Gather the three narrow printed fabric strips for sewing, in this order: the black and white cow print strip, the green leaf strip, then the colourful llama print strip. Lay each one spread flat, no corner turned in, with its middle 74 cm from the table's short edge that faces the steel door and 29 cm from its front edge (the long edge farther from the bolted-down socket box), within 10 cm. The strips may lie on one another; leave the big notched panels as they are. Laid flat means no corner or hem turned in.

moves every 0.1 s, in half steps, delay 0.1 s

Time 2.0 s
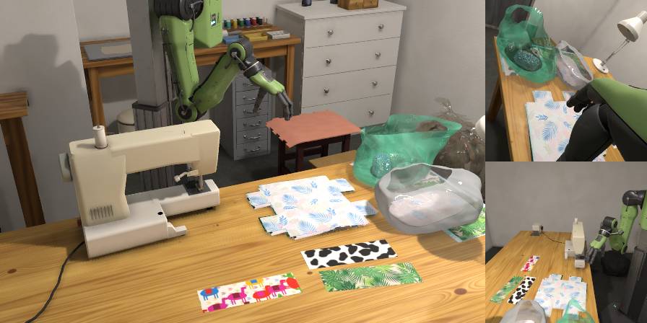C528 R527659629500600499591500459096t515488623i521606624m504606625r487607622e459665655

hold
Rt507504501i500503499m500501500
Rt537527501i501509496m500509499r500504499
Rt558557487i503525486m500522495r499513495
Rt552583467i505531479m500539482r497528485
Rt513589453i505531475m500536479r495531480
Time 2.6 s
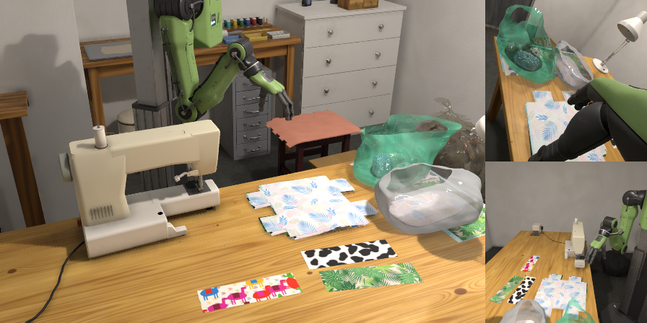C528 R527659629500600499591500459083t562523620i523621617m504621623r487615619e459665655

Rt487564462
Ri501503496m501507493r498509492
Rt489510495i500499501m501499501r500503497
Rt493498506i501490510m500473517r501489509
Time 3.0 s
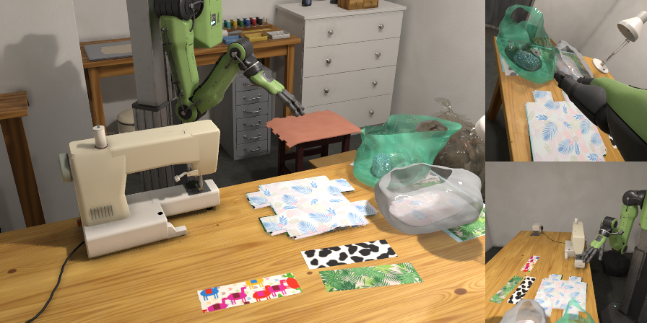C528 R527659629500600499591500459031t562600576i527641600m504651604r483642601e459665655

Rt490489513i502482514m500417515r503441520
Rt482483516i503476516m501394474r506401493
Rt476481512i502482511m501419446r506411452
Rt481490506r504453439
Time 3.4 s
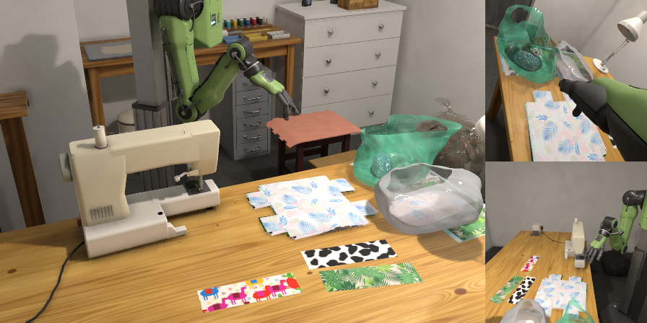C528 R527659629500600499591500459000t547588591i528617619m505553606r488562613e459665655

Rt490493502i500498500
Ri500501499m500500493
Rt500497501i500500499m500501495r500500496
R517504481502508501500t500498500i501503498m500501495
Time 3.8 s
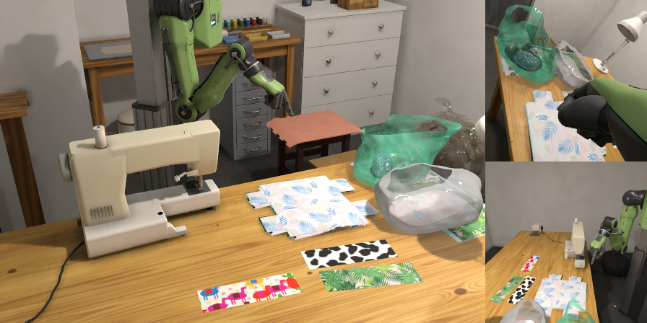C528 R527659629500600499591500459000t533579595i528607624m505539567r490538559e459665655

R543512451504518502500t500499500i501503498m500501497r500500499
R564516425505528502500
R566518415505530502500i500504498
R563516412505532502500
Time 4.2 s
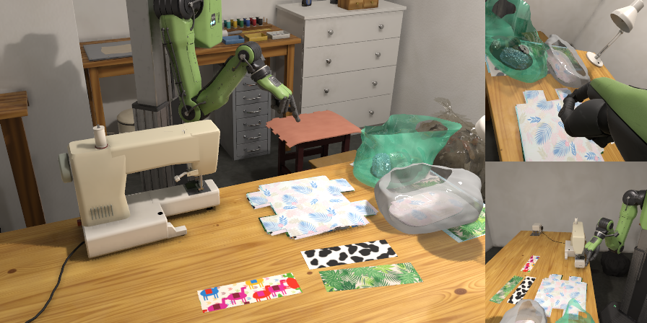C528 R537662617498600503583503445000t533578595i529606624m505540564r490538558e466662644

R559514412505532502500
R557512411504532500500
R555512411504532500500
R554514408507532499500
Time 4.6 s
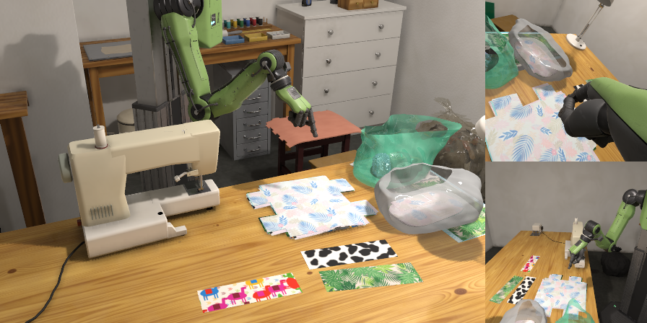C528 R548665601498600507571507430000t533578595i528606624m505540564r490538558e475656632

R552514407507532499500
R548512405507532499500
R547512405507532499500
R541512402506534496500
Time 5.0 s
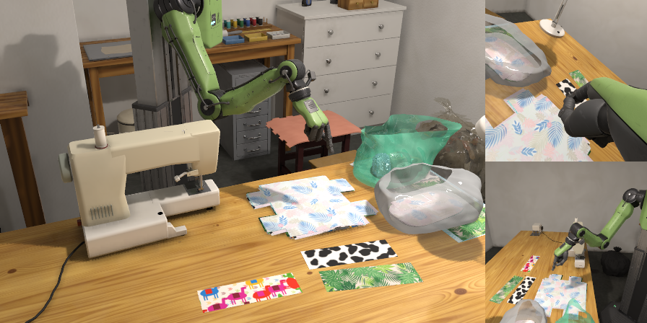C528 R558668583499599513553511416000t533578595i528606624m505540564r490538558e485648621

R537512401507534494500
R529510399507534494500
R523508399507534494500
R514508399506534492500
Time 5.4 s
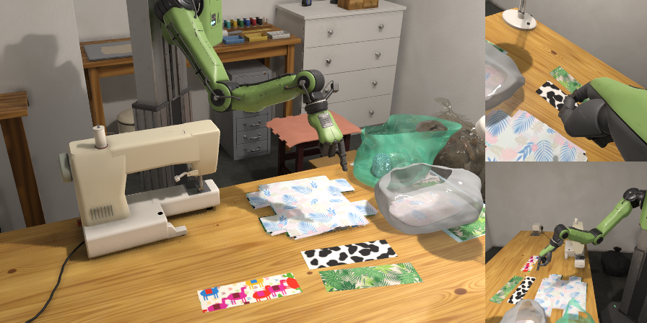C528 R566670563506598518532515407000t533578595i528606624m505540564r490538558e494636612

R508508403504532491500
R500506410505532489500
R494504414505532489500
R488502423504532486500
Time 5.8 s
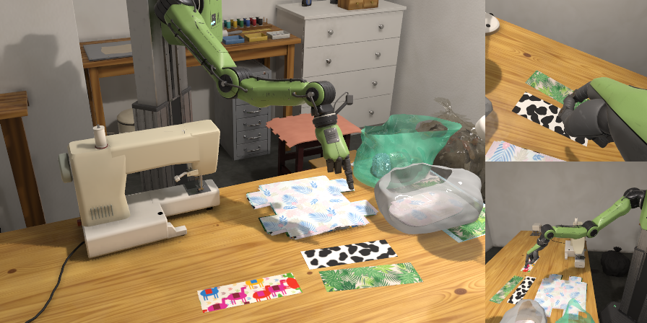C528 R568672542518596520509519402000t533578595i528606624m505540564r490538558e500621604

R483498429504530486500
R485498450503522488500
R490498474
hold
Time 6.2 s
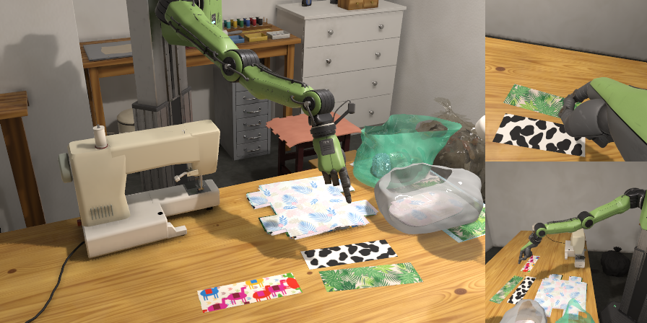C528 R566672531528594519495522402000t533578595i528606624m505540564r490538558e502609599

R499500502
hold
hold
R499504502
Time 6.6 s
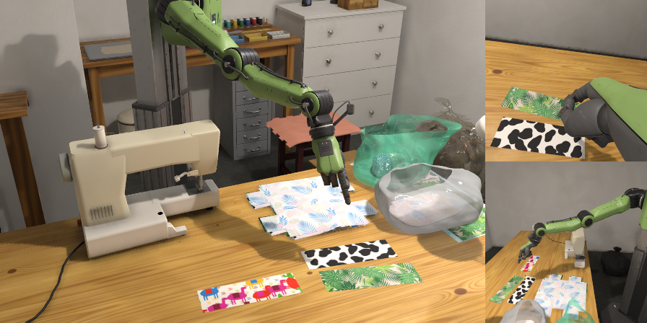C528 R566672531528594519495521402000t533578595i528606624m505540564r490538558e502610599

R499516502e500514500
R500530500e500528500
R500546500e503540499
R503554499e503540499
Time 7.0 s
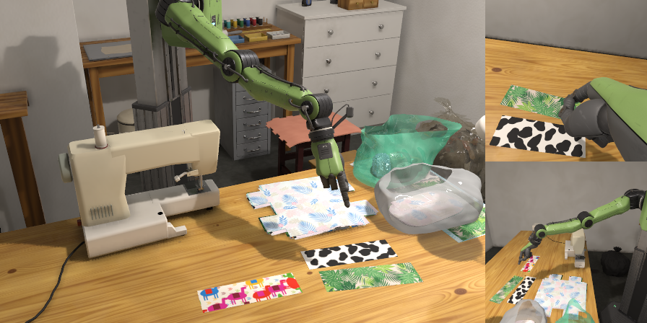C528 R565677531528594519495521402000t533578595i528606624m505540564r490538558e502615599

R500554500e502544501
R502546501e500544500
R500544500e500546500
R500546500e500546500
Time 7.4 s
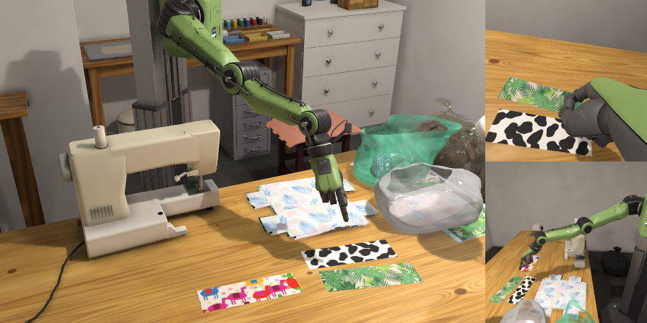C528 R565688531528594519495521402000t533578595i528606624m505540564r490538558e502624599

R500546500e500546500
R500544500e500546500
R500542500e500544500
R500540500e500544500
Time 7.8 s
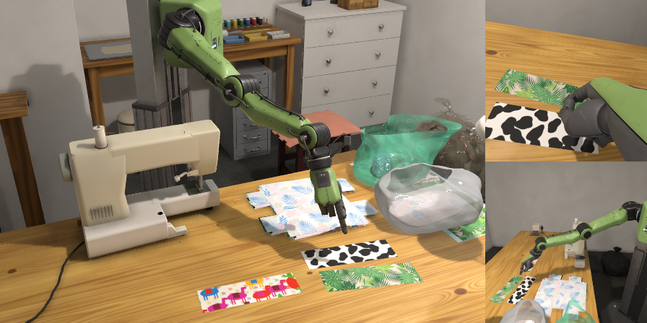C528 R565696531528594519495521402000t533578595i528606624m505540564r490538558e502634599

R500532500e498548499
R502518501e498536499
hold
hold
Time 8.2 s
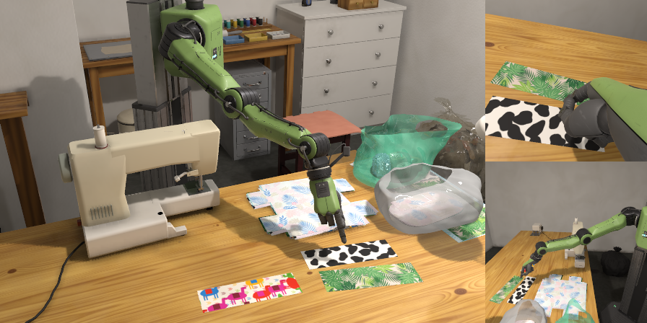C528 R566702531528594519495521402000t533578595i528606624m505540564r490538558e502641599

R497504501
R493526501497498501500
R488548501496496500500
R485562500493492501500
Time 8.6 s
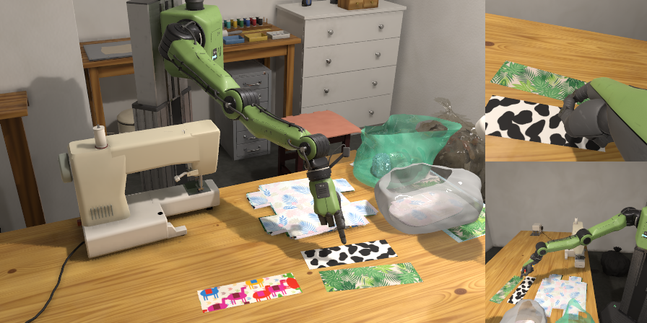C528 R564706531527595518496519402000t533578595i528606624m505540564r490538558e501643600

R485560500491490500500
R487556501489490500500
R493546501490490498500
R497528501
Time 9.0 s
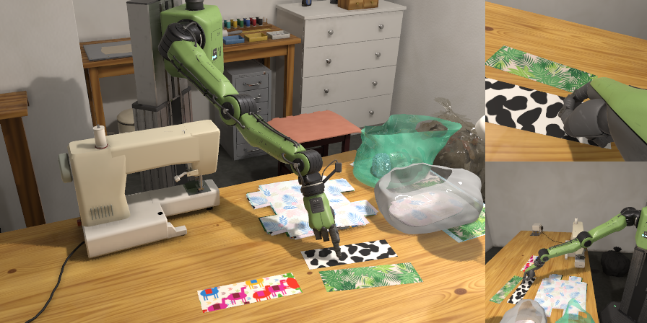C528 R562717531527595513503513401000t533578595i528606624m505540564r490538558e499647601

hold
Ri501505497
R499510502501500503500i500505496
Ri500506496
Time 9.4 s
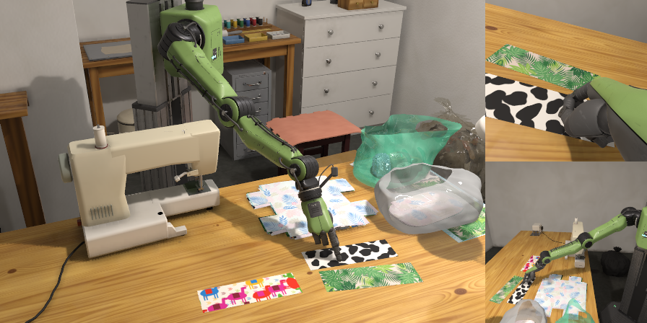C528 R562718531528595512505511401000t533578595i529607624m505540564r490538558e498649601

R498508504i500505495
Ri499501496
Ri499500498
R499500502504502502500
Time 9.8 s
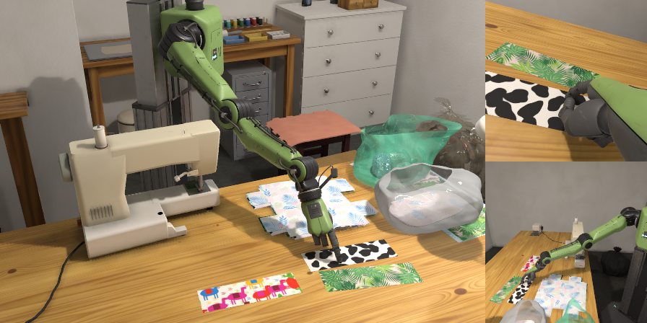C528 R561719531527596512505511401000t533578595i530613618m505540564r490538558e498649601

R490496507510508507500i499502499
R481492513519514511500i499502500
R470490513522518514500i498501501
R463490510522520514500i497493505
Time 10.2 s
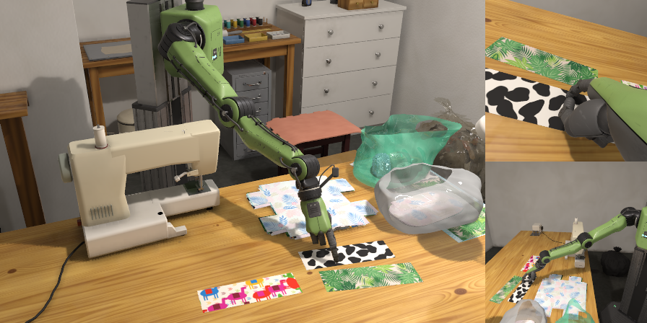C528 R559717533523595518498519402000t533578595i530616616m505540564r490538558e499645600

R456492507522522514500i497491505
R449494506524522515500i497491505
R440496506523522517500i497493504
R435498508524522519500i497495503
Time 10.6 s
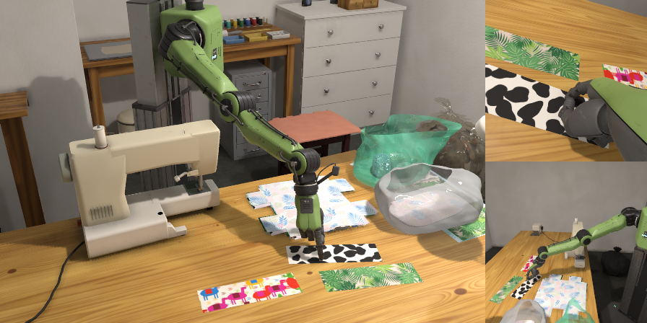C528 R549714534518594529479533408000t533578595i530609622m505540564r490538558e499640597

R429500508524522519500
R426500509524520519500
R424502513524520519500i497500500
R424502514524520519500i497502499
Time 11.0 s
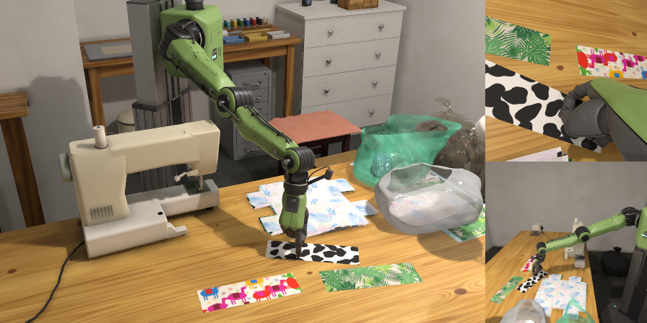C528 R535712535511591540462541417000t533578595i528604624m505540564r490538558e497637594

R425502517524520519500i498504498
R426502520525520518500i499505498
R431502522523522517500
R435504524521522518500i499505498
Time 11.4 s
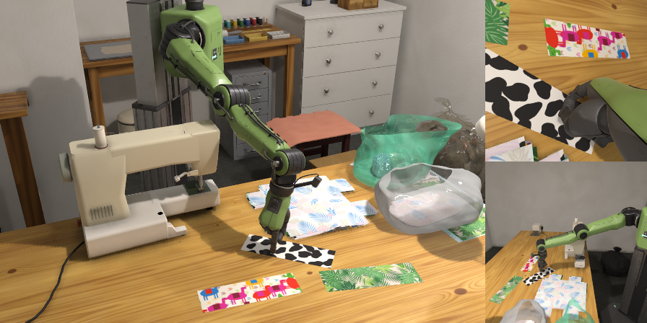C528 R524711538508586550449546428000t533578595i528605623m505540564r490538558e494633591

R440504526521520518500i499506498
R444506528520520515500
R450506528520518515500i500507498
R457504529518516514500i500507498
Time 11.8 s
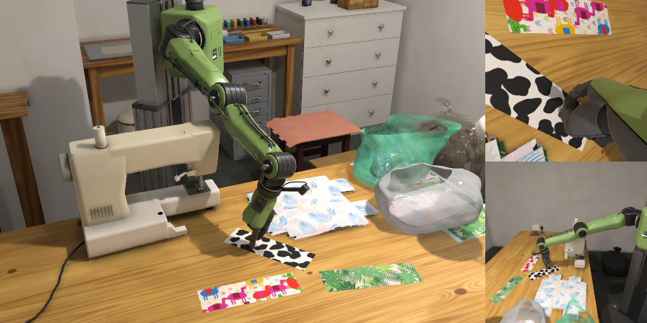C528 R512710542506581559433547443000t533578595i527607622m505540564r490538558e491632589

R472488518515512511500i501506498
R490470507509508504500i501506498
R529454493501498492500i501501499
R561454490495488482500i501498501
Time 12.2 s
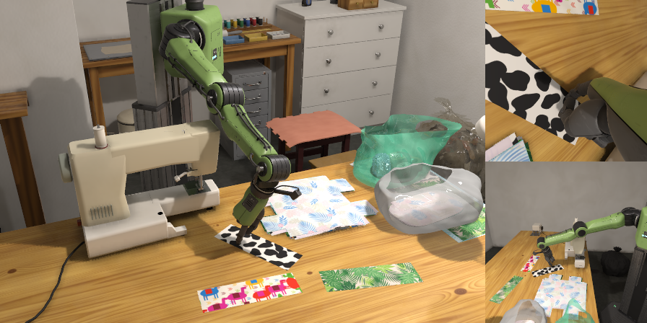C528 R509707544506577563428547449000t533578595i528614620m505540564r490538558e491630588

R578470491488482477500i501496501
R578490491486480478500
R576504492485478480500
R573508493483478479500
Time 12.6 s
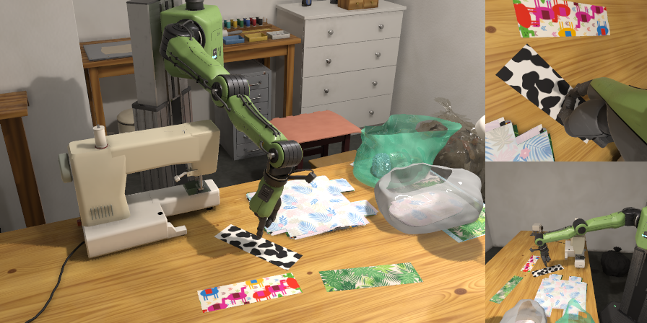C528 R526702542510582557445552435000t533578595i529610621m505540564r490538558e496627590

R573504493483478479500
R569496493482480481500
R545496496488488488500
hold
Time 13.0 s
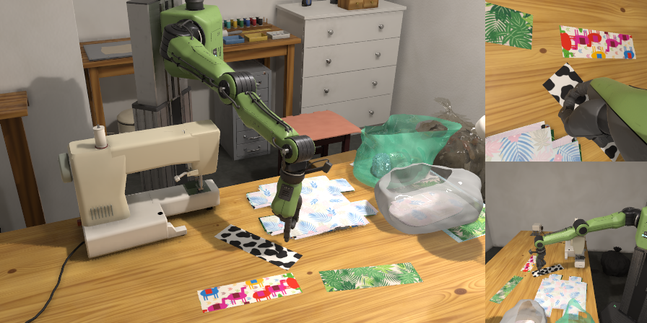C528 R539702540513586550460550424000t533578595i529610621m505540564r490538558e500626593

hold
R498500499
R496504500500500500500
R474522504504502506500
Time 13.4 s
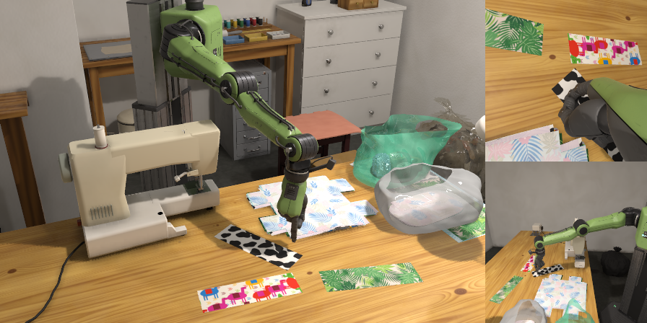C528 R540702540514586549461550423000t533578595i529610621m505540564r490538558e500626593

R453540508508504512500
R457546507504502511500
R480536506499500506500
R484520511503502508500
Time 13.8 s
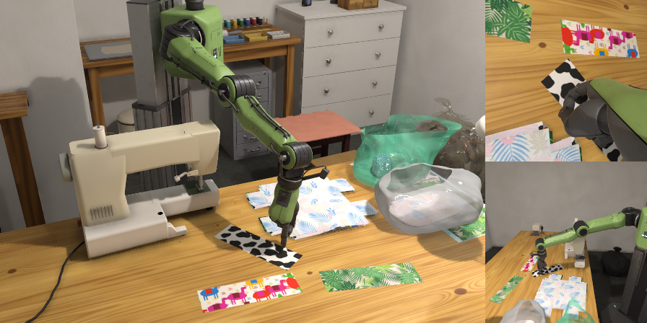C528 R532710541509585551457550425000t533578595i529610621m505540564r490538558e498630593

R476506515509504510500
R459504519516508514500i499500501
R448504514518512514500
R440506506514516513500
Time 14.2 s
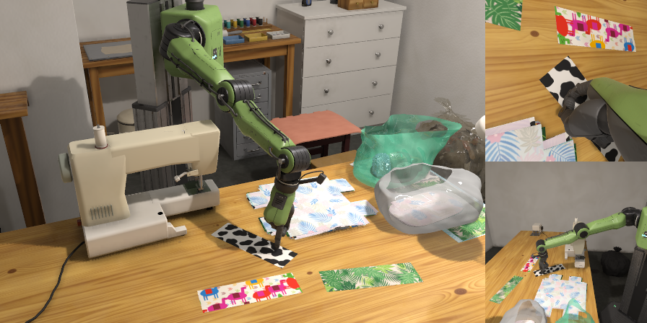C528 R527710543505583555451550429000t533578595i530608622m505540564r490538558e497632592

R437506498510516513500i499503499
R438508488506518511500i499506498
R442508479501516507500i499507497
R450508476498514504500i500509497
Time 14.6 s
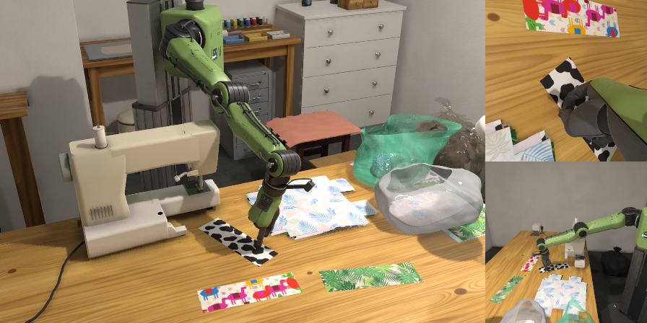C528 R516710541506582557439548437000t533578595i528604624m505540564r490538558e492632589

R458504477497512503500i500510496
R472488483502512501500i501508497
R491470490i501508497
R526464485498496490500i501503499
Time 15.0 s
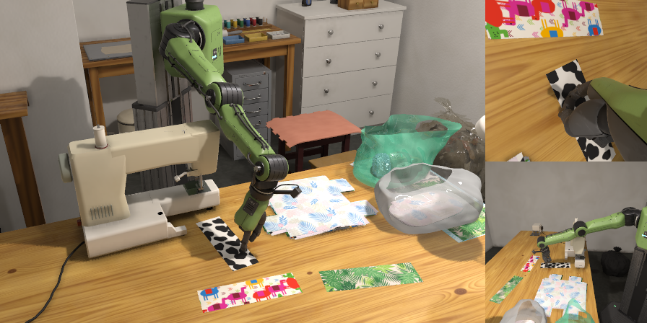C528 R509708537510583556434547442000t533578595i528612620m505540564r490538558e489630587

R555474479486484483500i501499501
R570488474480478480500i501497501
R569498473478476481500
R565504472477476483500
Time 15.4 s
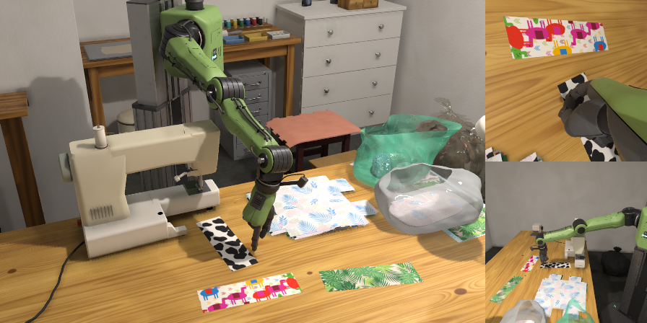C528 R520705532512586549446547430000t533578595i529611621m505540564r490538558e492629588

R562506473475476482500
R563508476475478482500
R561508477475478482500
R560510478474478484500
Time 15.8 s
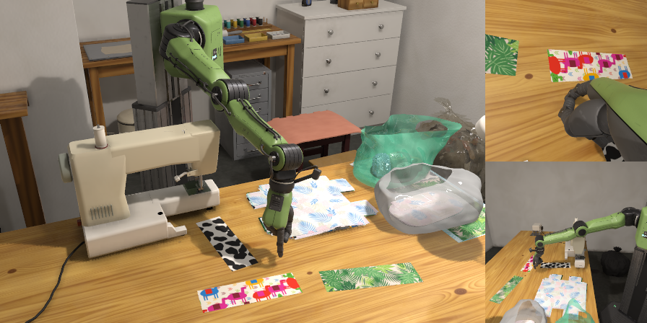C528 R534707526517593534467538414000t533578595i529610621m505540564r490538558e495631591

R559510480474476484500
R556512481474478484500
R554512482472478483500
R551512483472478485500
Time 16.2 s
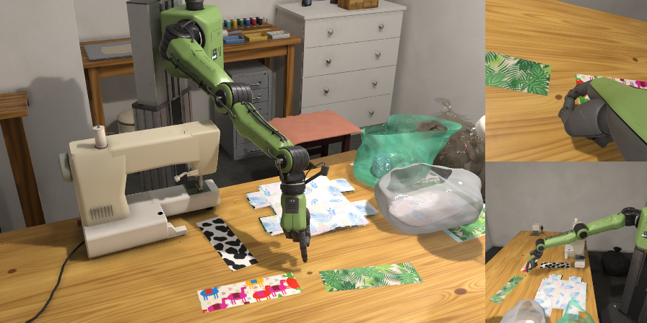C528 R545709522522595522483526405000t533578595i529610621m505540564r490538558e497635593

R544510484473480486500
R528506491483488490500
hold
hold
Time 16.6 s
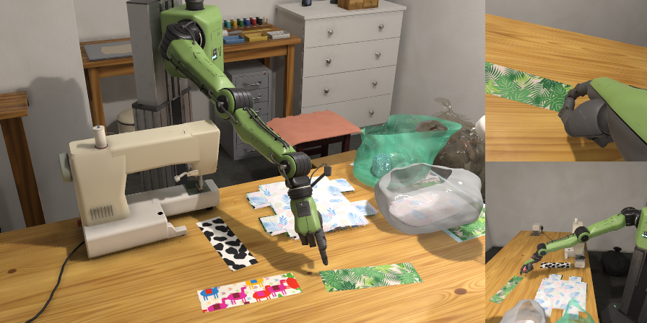C528 R553710519528596510496511401000t533578595i529610621m505540564r490538558e497639595

hold
hold
R497524497492492499500
R493546497484486497500
R491554500484484497500
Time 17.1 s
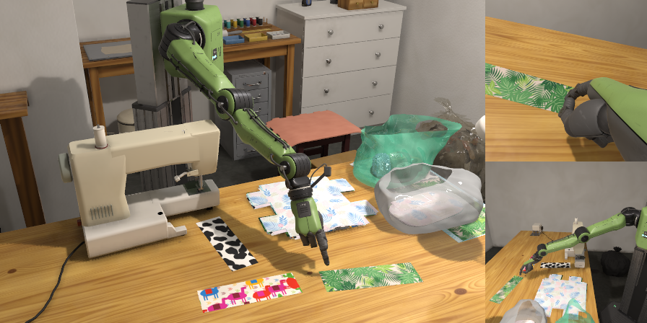C528 R552713519528596507499508400000t533578595i529610621m505540564r490538558e496641595

R492540503488490497500
R495518511502498501500
R495500517514508504500
R496490524524516506500i499498501
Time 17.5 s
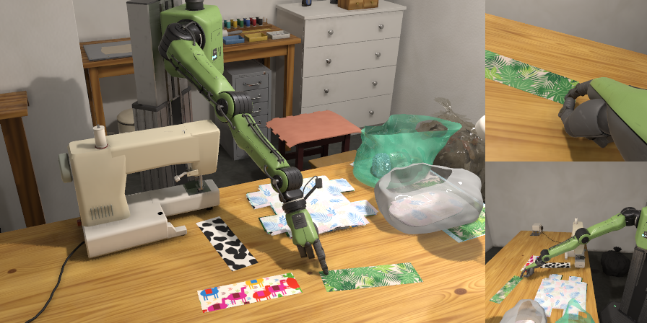C528 R551719520528596506503505400000t533578595i530612620m505540564r490538558e497640595

R494486528527520508500
R495486531529522508500
R493488532526520509500i498496502
R490490533524518511500
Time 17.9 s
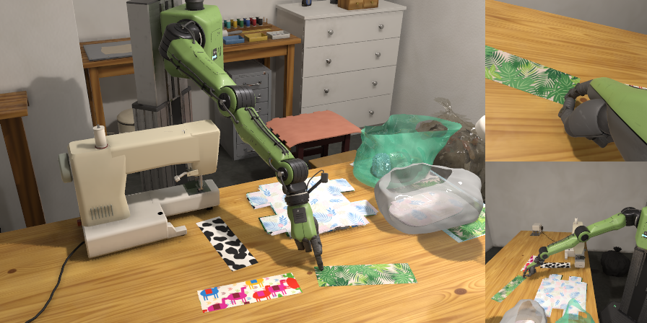C528 R550716526525595519488523403000t533578595i530612621m505540564r490538558e499637595

R487490534524516511500i497496502
R484492537525516513500i497496501
R479492539524514515500i497496501
R472494538526512516500
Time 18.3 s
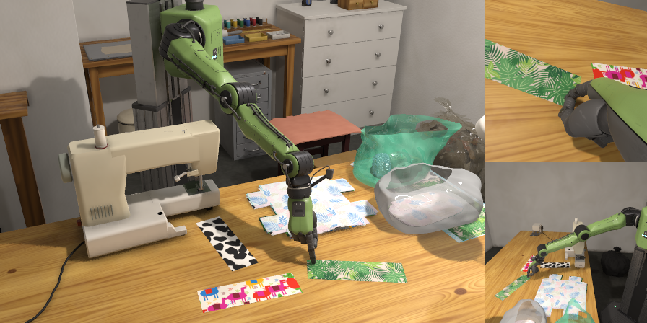C528 R547714532521593530475535410000t533578595i529609621m505540564r490538558e500635595

R469494536525510518500
R462496536525510518500
R456496535524510519500
R448496534526512520500i499500500
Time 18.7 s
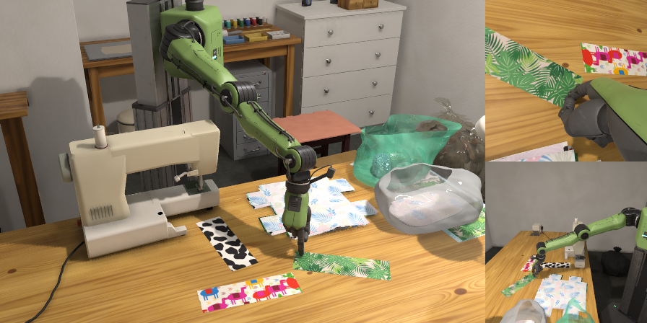C528 R540712539513589543465545418000t533578595i528607622m505540564r490538558e500632594

R444498532526512520500
R443498530524510519500i499502500
R449496526521508518500
R469482517517506512500i500503499
